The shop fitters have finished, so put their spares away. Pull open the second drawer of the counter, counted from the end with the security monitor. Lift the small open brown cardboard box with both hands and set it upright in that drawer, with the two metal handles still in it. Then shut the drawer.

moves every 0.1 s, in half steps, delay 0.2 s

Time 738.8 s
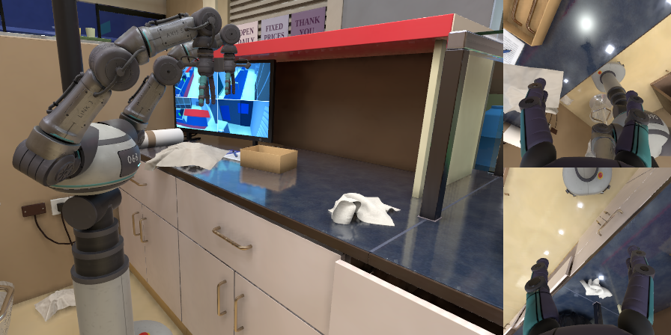C514 R474509446500600500509500600083t500450596i508549597m492549597e430492423 L482505520500600500492500400083t500550596i508451597m492451597e435489508

hold
R500494500e500494500 L500494500e500494500
R500480500e500480500 L500480500e500480500
R500464500e500466500 L500464500e500466500
R500458500e500458500 L500458500e500458500
R500464500e498462500 L500464500e498462500
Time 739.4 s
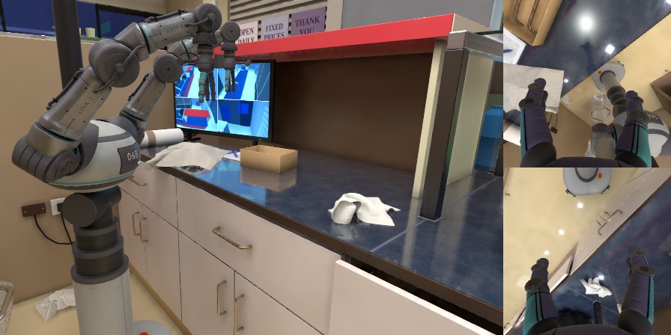C514 R474505445500600500509500600083t500450596i508549597m492549597e430488423 L482500520500600500492500400083t500550596i508451597m492451597e435485508

R500478500e498476498 L500478500e498476500
Re500492498 Le500492500
hold
hold
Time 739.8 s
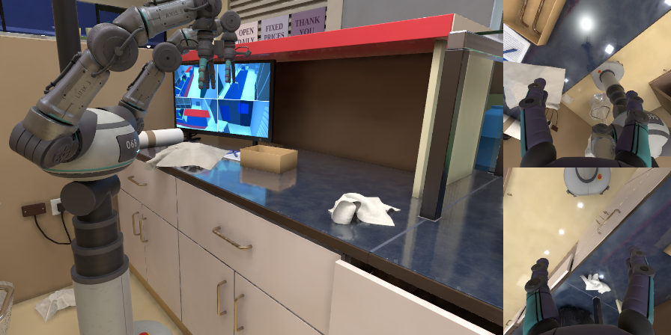C514 R474500446500600500509500600083t500450596i508549597m492549597e430482423 L482495520500600500492500400083t500550596i508451597m492451597e435480508

hold
R502516502504504499500t500502500i500499500m500499500
R505538505508508499500t500505500i500495500m500495500
R507562509512514500500t500508500i500492500m500492500
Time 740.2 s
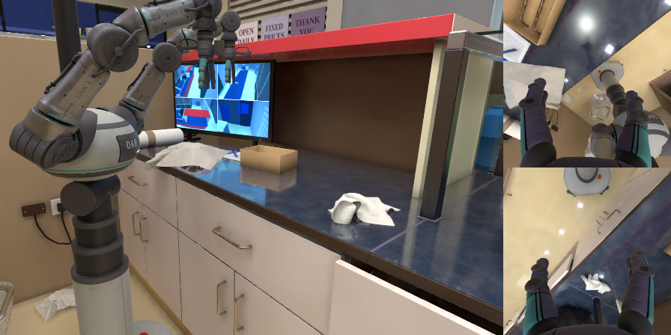C514 R474501446501600501510499600083t500450596i508549597m492549597e429482421 L482495520500600500492500400083t500550596i508451597m492451597e435480508

R508584514516518499500t500510500i500490500m500490500
R510596514519520497500t500510500i500489500m500489500
R512600514521522497500t500509500i500489500m500489500
R514600515520522499500t500507500i500489500m500489500
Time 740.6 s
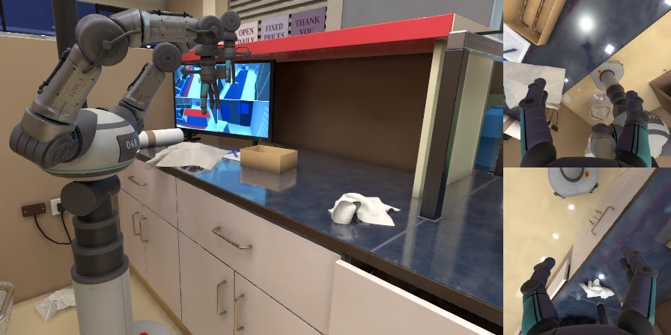C514 R476519448502599512522488597066t500461596i508538597m492538597e427480415 L482495520500600500492500400083t500550596i508451597m492451597e435480508

R514600515518522499500t500505500i500489500m500489500
R514602515519522497500t500505500i500489500m500489500
R514602515521520497500t500506500i500496500m500496500
R514600515519520497500t500507500i500496500m500496500
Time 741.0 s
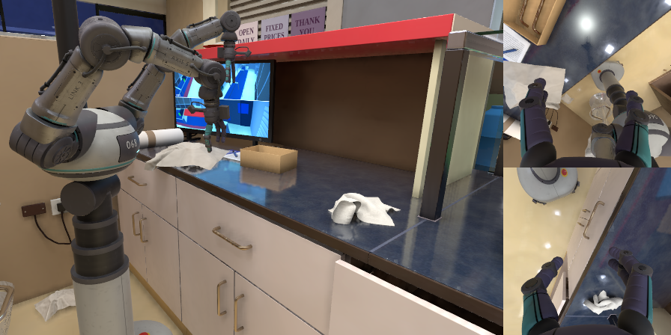C514 R479541452507596526538474589046t500468597i508526597m492526597e432483412 L482495520500600500492500400083t500550596i508451597m492451597e435480508

R514600515519520497500t500508500
R514600515519520497500t500507499i500490498m500490498
R514600515516518499500t500500499i500498500m500498500
R514602515516518499500t500502500
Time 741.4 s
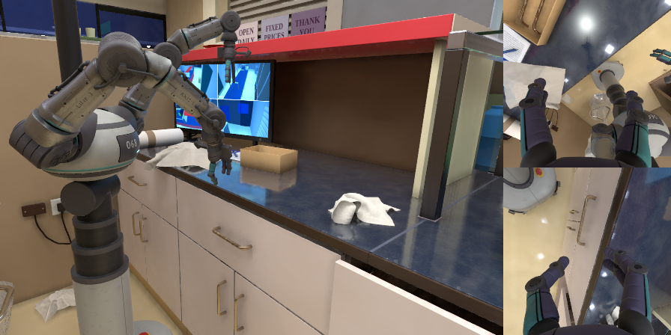C514 R482564455513592538550461577034t500476596i508521597m492521597e441492411 L482495520500600500492500400083t500550596i508451597m492451597e435480508

R516600513516518499500
R514598513514516498500i500502500m500502500
R514594513514516498500t500501500
R512582510513514498500
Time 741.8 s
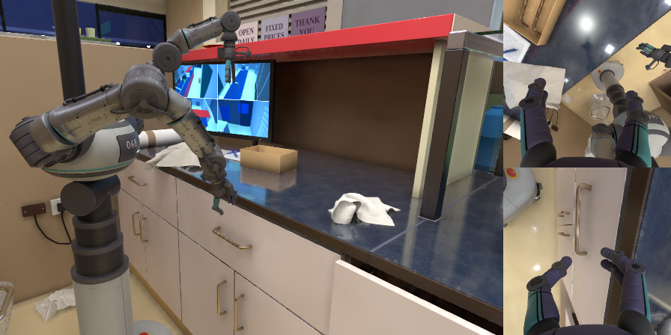C514 R485586458519586547559452565031t500478596i508521597m492521597e450508411 L482495520500600500492500400083t500550596i508451597m492451597e435480508

R509566508509512497500
R505548505506508499500
R504530503504504499500
R504514503502502498500
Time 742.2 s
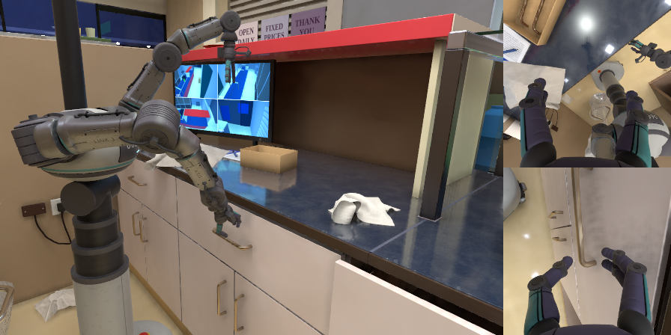C514 R488601460524583551564447556032t500478596i508521597m492521597e454523411 L482495520500600500492500400083t500550596i508451597m492451597e435480508

hold
hold
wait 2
R501514504 L507514505500504498500t500498500i500502500m500502500
R504530511 L516532513503508494500t500495500i500505500m500505500
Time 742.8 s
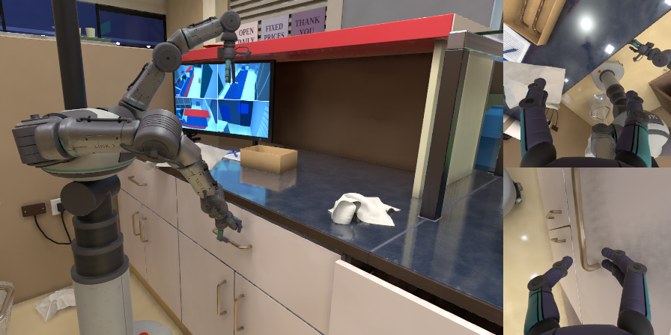C514 R488603461525582552564446555032t500478596i508521597m492521597e454525411 L482495520500600500492500400083t500550596i508451597m492451597e435480508

R506536513 L529550521504512490500t500492500i500508500m500508500
R504536511 L540566527506518487500t500490500i500510500m500510500
R503536507 L548578530507520485500t500489500i500511500m500511500
R502532502 L547582532507520485500t500491500i500511500m500511500
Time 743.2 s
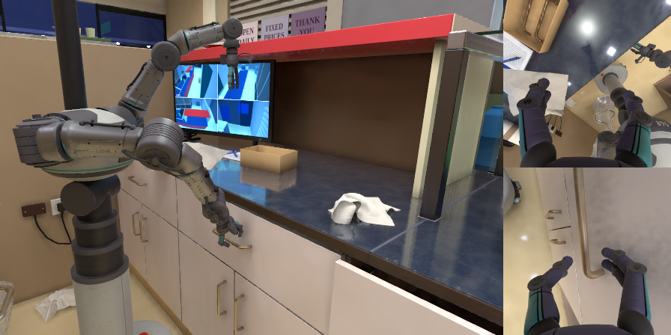C514 R489609463525582552564446555032t500478596i508521597m492521597e454533414 L487504523505600502485503401076t500544596i508457597m492457597e434479508

R498526500 L547584534507522485500t500493500i500511500m500511500
R495522495 L549584533507522485500t500495500i500511500m500511500
R490512490 L549582533507520483500t500495500i500511500m500511500
R482502485 L549582535507520483500t500494500i500505500m500505500
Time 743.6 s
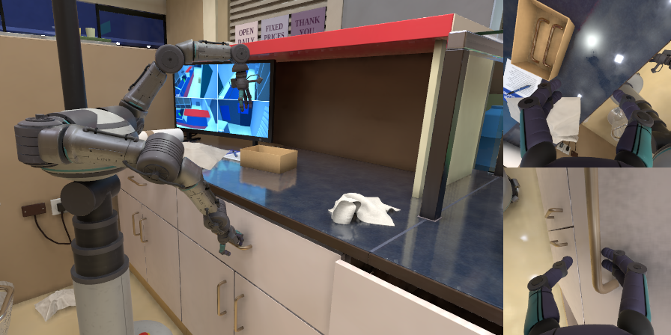C514 R489616463525582552564446555032t500478596i508521597m492521597e454539414 L498522530517598505469510405053t500534596i508470597m492470597e438483512

R468498472 L547582534507520485500t500493500i500504500m500504500
R452498459i500494499 L547580532507520485500t500492500
R438498447i500489499m500492499 L542572527504518487500t500493499i500510498m500510498
R433496442i500486498m500490499 L534560524504514489500t500500499i500501500m500501500
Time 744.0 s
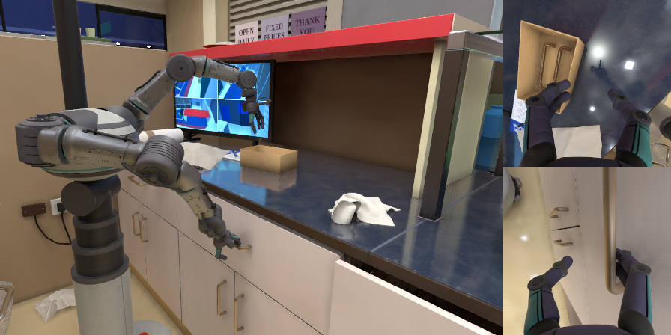C514 R485618459525582551564446555041t500478596i508531598m492529598e454537409 L509541538529596506457519412039t500527596i508477597m492477597e446491518

R433498442i500486498m500491499 L526544517503510492500t500498500
R433498442i500487498m500492499 L514526511503506494500
R431498442i500487498 L505512505
R431498442i500487497m500493498 Lt500499500
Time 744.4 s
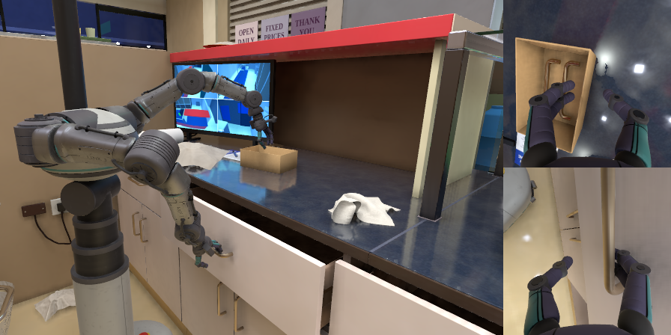C514 R471617448525582551564446555035t500478596i508526597m492523597e452534397 L516553542536593505450524417032t500523596i508480597m492480597e450499522

R433500442
R434500444
R440498449i500489497
R445498452i500490498m500497500e467506444 L500498500500502500500
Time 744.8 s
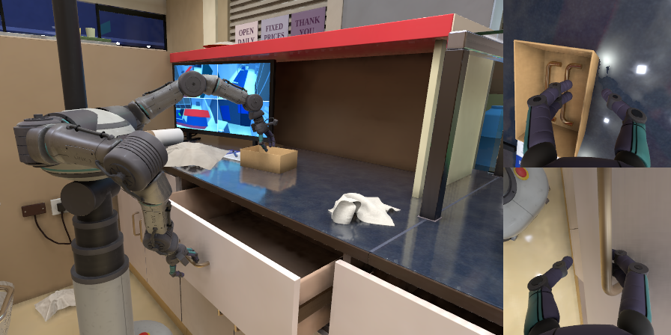C514 R457617436525582551564446555031t500478596i508522596m492519596e448534385 L517554543537593506450525417032t500522596i508479597m492479597e450499522

R450500459m500499500e466508448
R455500464e469508458 L498498498500500500500
R465500470m500500501e473502465
R470500475m500501501e478502474
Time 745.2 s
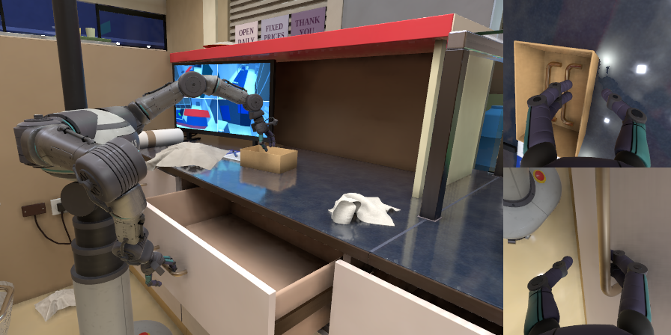C514 R446617427525582551564446555029t500478596i508520596m492518596e441535375 L517554543537593505449525418032t500522596i508479597m492479597e450500523

R477498480i500493499m500502501e481500479
R482498485m500502500e486500485
Rm500502500e493500493
Ri500493499m500502500
